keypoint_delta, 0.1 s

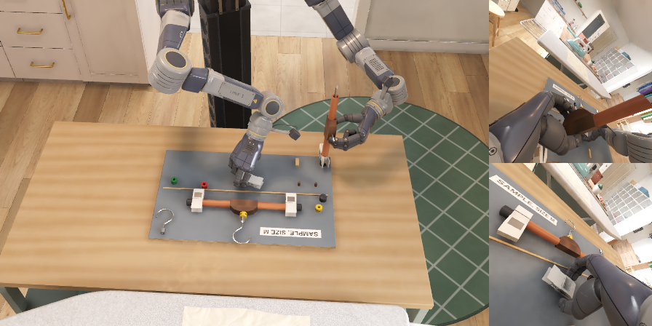R 1 1238 1005, -17 98 7, -41 0 -91, 43, tips 15 18 124, 24 76 125, 6 76 125, -10 40 66, -22 39 59. L 251 1103 1057, -98 17 -6, -10 -25 96, 34, tips 15 -22 124, 24 -72 125, 6 -70 125, -10 -43 56, -22 -42 51. Base. Camera 1266, 0 76 65, 100 0 0

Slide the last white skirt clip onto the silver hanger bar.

R500500500499500496502500504t500502500i500499500m500498500r500500500l500500500 L500500500502504485499496514t502480495i499511497m500508497r500500500l501501501 B500500500
